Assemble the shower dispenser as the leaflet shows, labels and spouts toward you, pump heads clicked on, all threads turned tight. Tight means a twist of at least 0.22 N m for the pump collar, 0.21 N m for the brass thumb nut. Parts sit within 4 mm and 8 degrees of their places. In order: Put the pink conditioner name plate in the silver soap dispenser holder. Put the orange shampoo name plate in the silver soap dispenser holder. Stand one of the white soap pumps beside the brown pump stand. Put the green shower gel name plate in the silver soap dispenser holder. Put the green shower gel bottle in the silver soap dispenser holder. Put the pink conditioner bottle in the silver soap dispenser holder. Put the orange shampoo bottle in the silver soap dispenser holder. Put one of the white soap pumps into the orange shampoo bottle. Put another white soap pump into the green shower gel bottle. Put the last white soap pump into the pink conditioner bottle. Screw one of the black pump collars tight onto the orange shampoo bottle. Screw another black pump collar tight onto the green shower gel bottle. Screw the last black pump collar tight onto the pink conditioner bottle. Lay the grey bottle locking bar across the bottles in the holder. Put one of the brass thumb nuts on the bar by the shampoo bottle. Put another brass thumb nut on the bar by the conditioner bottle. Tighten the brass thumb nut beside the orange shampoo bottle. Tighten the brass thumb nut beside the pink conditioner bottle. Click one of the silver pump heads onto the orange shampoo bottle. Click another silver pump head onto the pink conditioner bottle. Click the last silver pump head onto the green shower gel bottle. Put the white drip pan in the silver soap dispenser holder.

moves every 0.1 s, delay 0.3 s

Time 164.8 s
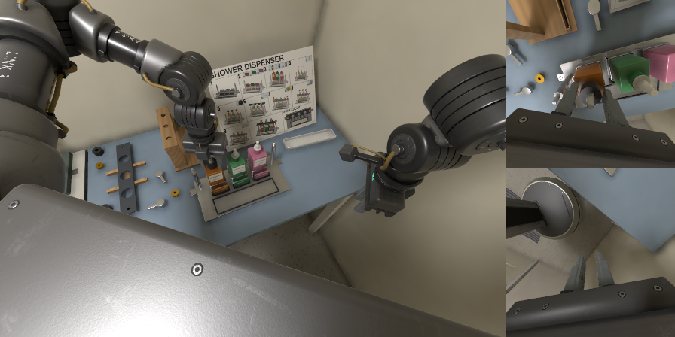C558 R563609298500600500534500594020e613504292 L469633342500600500600500500042e417534353

L500500499500438500500e498502500
L500500500500438500500
L500500500500438500500
L500500500500438500500e498501500
L500500500500438500500
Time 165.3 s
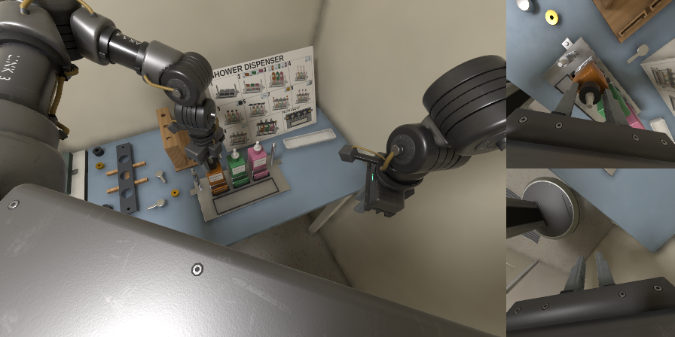C558 R563610298500600500534500594020e613505292 L469633342500600500544500590042e417536353

L500500500500439500500
L500500499500438500500
L500500499500456500500e501500500
L500500500500480500500
hold
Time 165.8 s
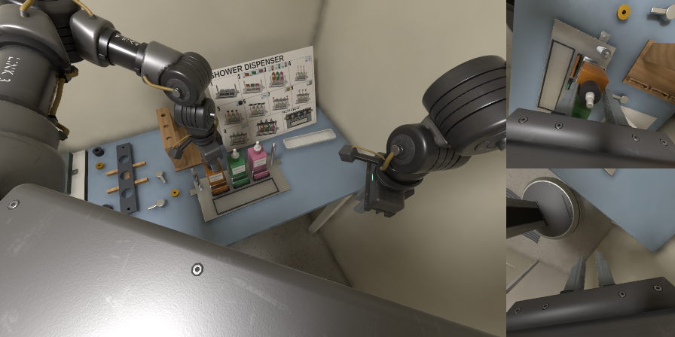C558 R563610298500600500534500594020e613505292 L469633342500600500438500579042e416537353

hold
L500500500500500500460
L500500500500500500460
L500500499500500500460
L500500499500501500490
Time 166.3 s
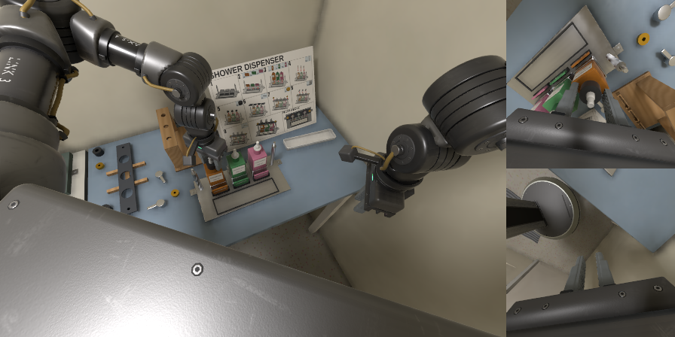C558 R563610298500600500534500594020e613505292 L469633342500600500413500548042e416537353

L500500500500501500490
L500500500499516500490
L500500500499537500500
L500500499500552500500
L500500499500555500500e503498500
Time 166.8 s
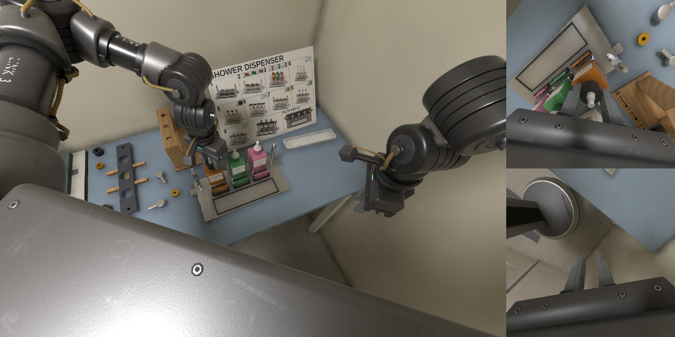C558 R563610298500600500534500594020e613505292 L469633342500600500413500549033e416537353

L499500499500555500500
L499500500500556500500
L499500500500556500500e503496500
L500500500500556501500
L500500500500556501500
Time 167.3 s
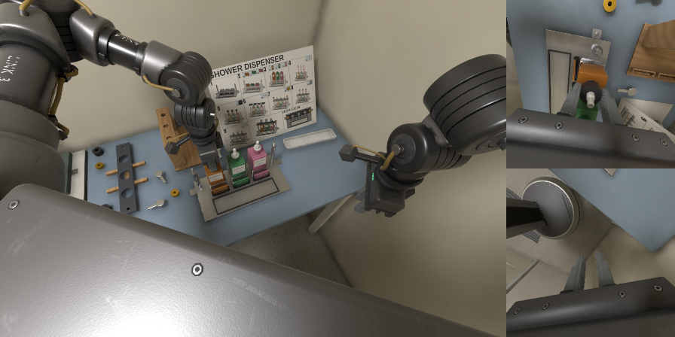C558 R563609298500600500534500594020e613504292 L469633342500600500479500598033e416536353

L500500500500555500500
L499500500500556500500e500495500
L499500500500556500500
L500500500500556500500
L500500500500557500500
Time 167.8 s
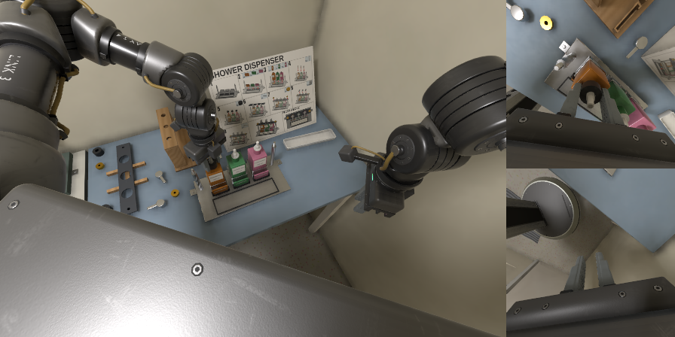C558 R563610298500600500534500594020e613505292 L469634342500600499571501571033e417536353

L500500500500557500500e502496500
L500500500500557500500
L500499500500557500500
L499499499500559500500
L499500500500542500500
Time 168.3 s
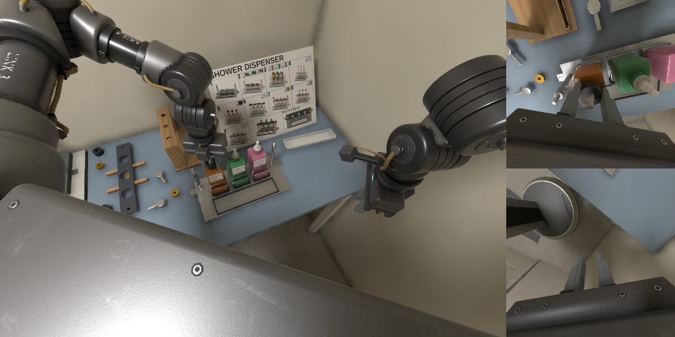C558 R563609298500600500534500594020e613505292 L469633342500600499598500480033e418534353

L500500500500520500490
L499500500500506500490
L499500500500502500490
L500500500500502500500
Le503496500
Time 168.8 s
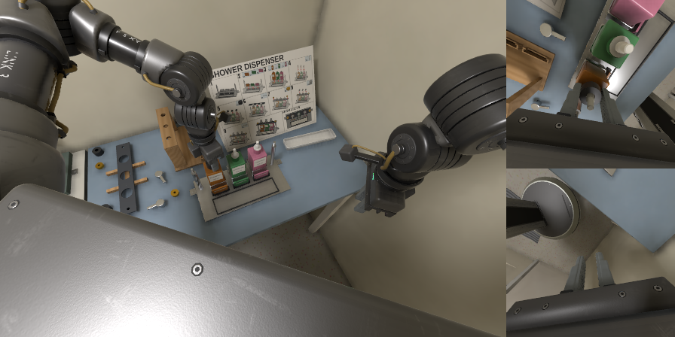C558 R563609298500600500534500594020e613504292 L469633342500600499558500418033e418533353

hold
hold
hold
L499500500500514500500
L499500500500524500500
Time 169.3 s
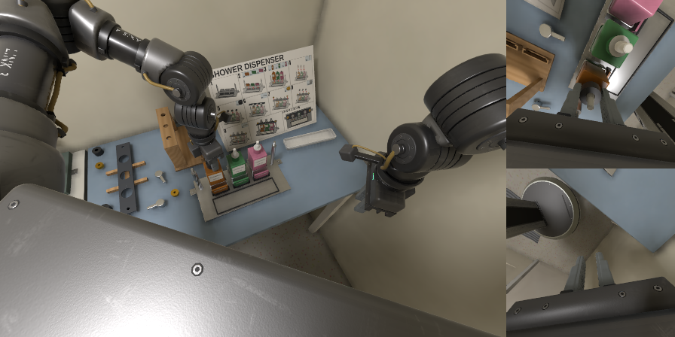C558 R563609298500600500534500594020e613504292 L469633342500600499557500418033e418532353

L499500500500520500500
hold
hold
hold
L500500500500502500515
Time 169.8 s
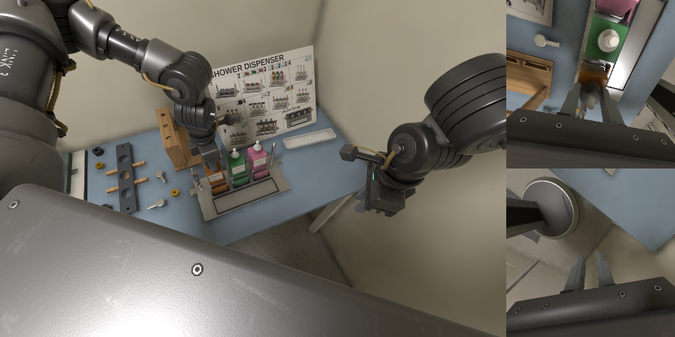C558 R563609298500600500534500594020e613504292 L469633342500600499539499408033e418532353

hold
hold
hold
hold
hold
hold
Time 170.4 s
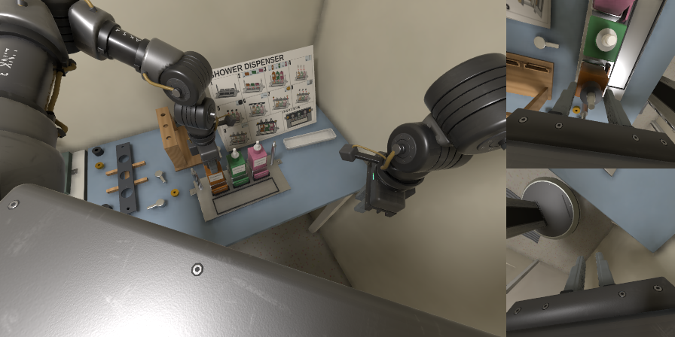C558 R563609298500600500534500594020e613504292 L469633342500600499537499407048e418532353

hold
L500491500
L500477500500499500500
L500466500500491500500
L498463499500479500500
L487468499500467500500e482475489
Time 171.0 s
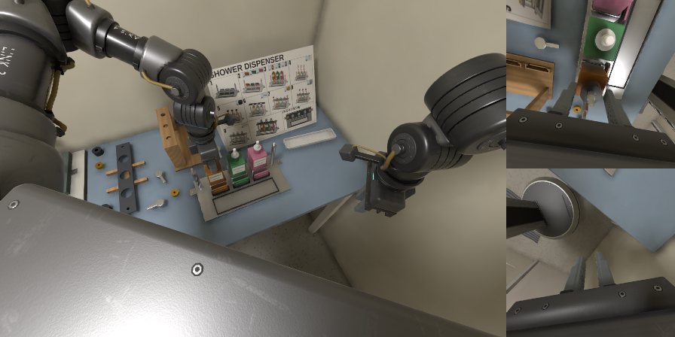C558 R563609298500600500534500594020e613504292 L469630342500600499536499407048e418531352

L469477498500458500500
L455490497500453500500
L448504496500450500500
L447513496500450501500e451514477
L447517496500450501500e451517473
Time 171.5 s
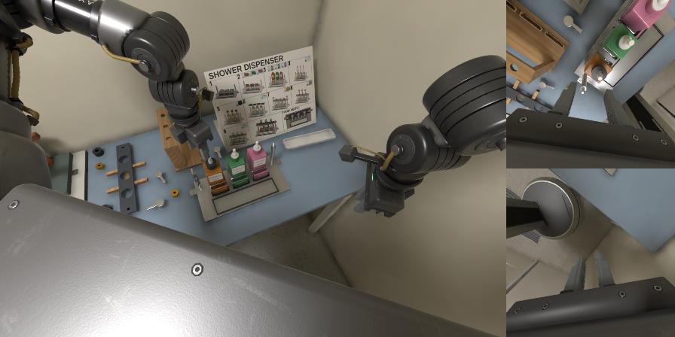C558 R563610298499600500534500594020e613505293 L461616342500600500578500438048e408520348

L449517497500451500500e451519468
L449517497500451500500e454520465
L448517496500450501500
L448517496500450501500
L448517497500450500500
